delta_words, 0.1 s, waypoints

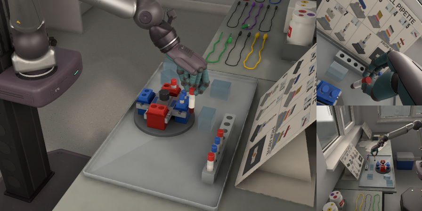R 88 611 941, 3 100 -1, 94 -3 -35, 10, tips 15 34 124, 24 58 125, 6 60 125, -10 42 56, -22 42 51. Base. Camera 778, 0 58 82, 100 1 0

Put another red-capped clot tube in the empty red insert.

R left 80 up 16 away 20 tipright 1 close 10t501509498i499496499m500496497r500501499l500500500 B500501500
